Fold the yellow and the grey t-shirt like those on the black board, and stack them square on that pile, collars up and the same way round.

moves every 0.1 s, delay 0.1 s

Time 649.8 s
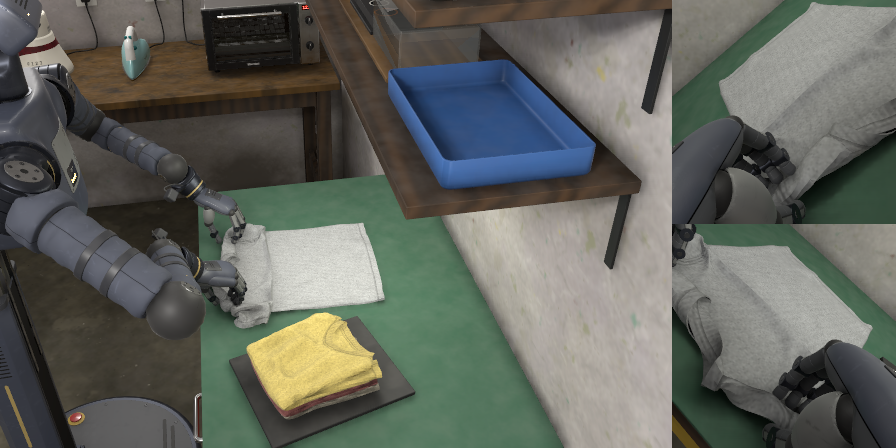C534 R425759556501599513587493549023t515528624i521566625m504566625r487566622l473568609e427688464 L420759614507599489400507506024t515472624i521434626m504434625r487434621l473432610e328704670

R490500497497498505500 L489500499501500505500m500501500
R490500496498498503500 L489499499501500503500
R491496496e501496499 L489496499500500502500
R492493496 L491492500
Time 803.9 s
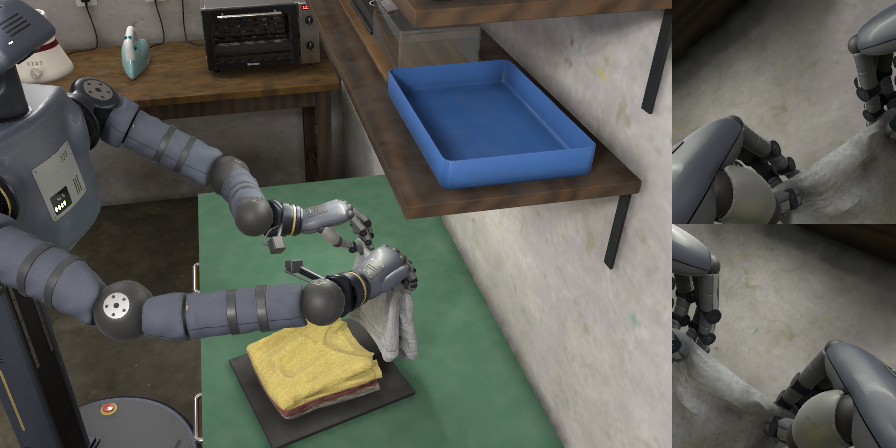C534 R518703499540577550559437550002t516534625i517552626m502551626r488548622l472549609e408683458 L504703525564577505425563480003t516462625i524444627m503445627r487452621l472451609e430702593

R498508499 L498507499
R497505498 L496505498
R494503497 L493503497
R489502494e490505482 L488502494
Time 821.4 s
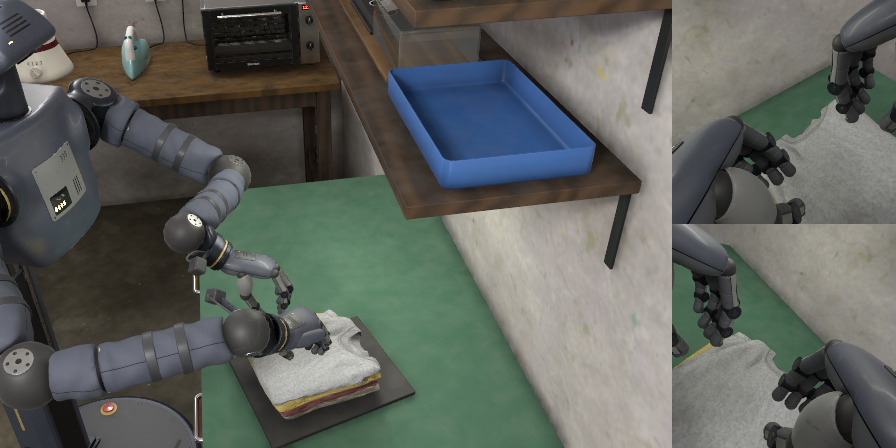C534 R474722477499596528570481568020t515530624i521564625m504565625r488565622l473567609e383683425 L461722503522596484404519481021t515471625i521435625m504435626r487435622l472433610e432696585

R516494508499500502500 L517494509499500502500e506491510
R518494509499500502500 L517495509e505492510
R518495509499500502500 L518495509499500502500
R517496509 L516496508
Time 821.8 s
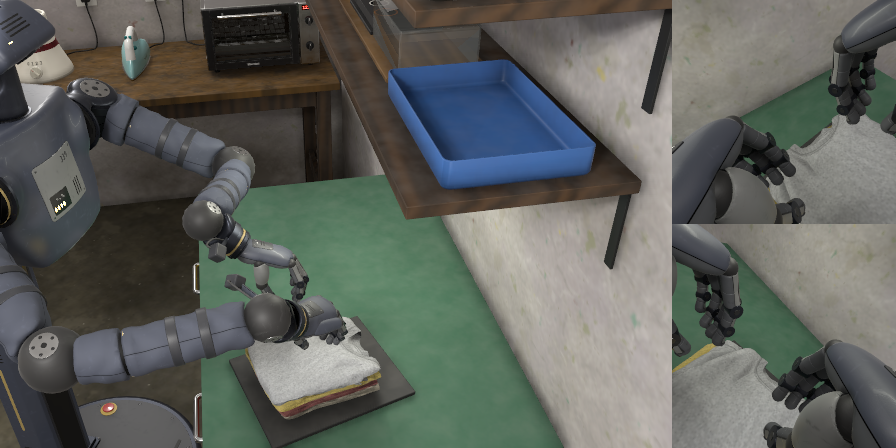C534 R481719481497596527571483569020t515530624i521564625m504565625r488565622l473567609e391681431 L468719506520596483403517480021t515471625i521435625m504435626r487435622l472433610e434693589

R515497508499500501500 L514498507499500501500
R511498506499500501500 L511499506499500501500
R508499504499500501500 L507499504
L503499502
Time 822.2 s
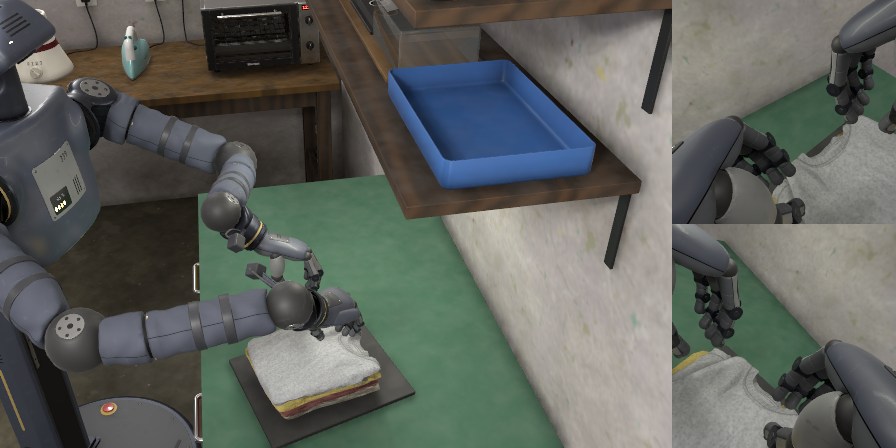C534 R487718484494596526571486569020t515530624i521564625m504565625r488565622l473567609e398679438 L474718509518597481403514480021t515471625i521435625m504435626r487435622l472433610e435692593

hold
hold
R501502500 L502503500500500501500
R504505500499500501500 L506506500
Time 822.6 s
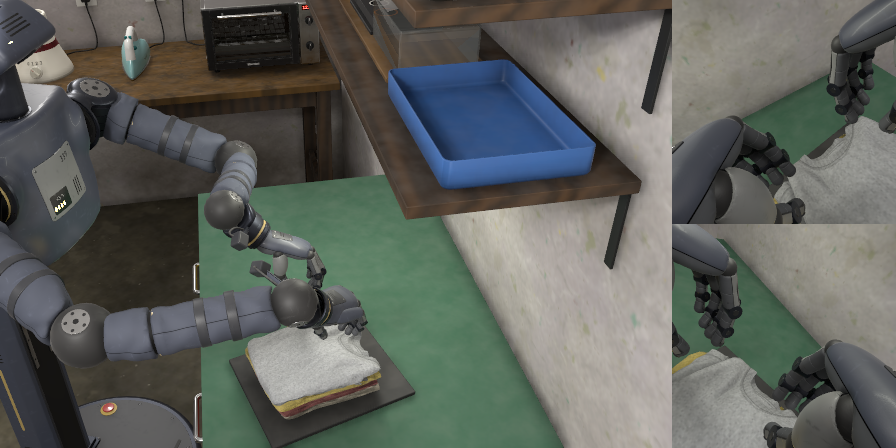C534 R488718484494597525571487569020t515530624i521564625m504565625r488565622l473567609e399678439 L475718510518597481403514480021t515471625i521435625m504435626r487435622l472433610e435692593

R506508499499500502500 L509509500499500502500
R507510499499500502500 L511511501499500502500
R506511499499500502500 L511513501499500502500
R505512499 L510513500499500502500
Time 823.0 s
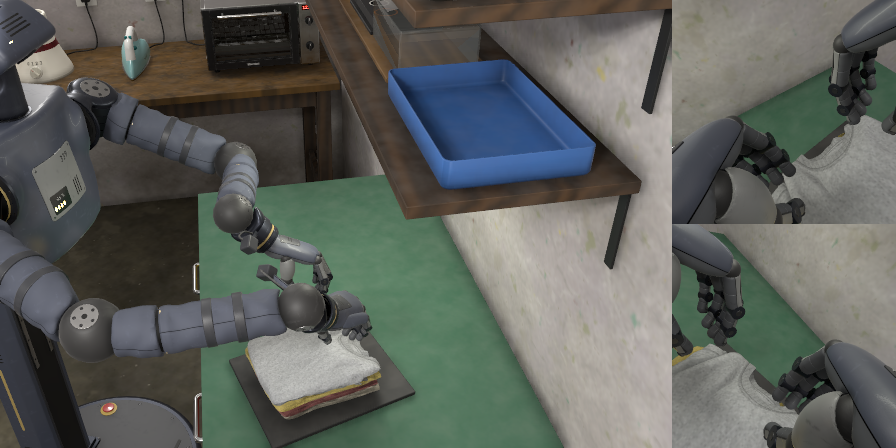C534 R491721484492597524571489569020t515530624i521564625m504565625r488565622l473567609e401679443 L478721510515597480403511480021t515471625i521435625m504435626r487435622l472433610e435693594

R505512499499500501500 L509513500
R505512499499500502500 L507513500499500501500
R505513499 L506514500499500501500
R504513500499500501500 L505515501499499501500e499503501
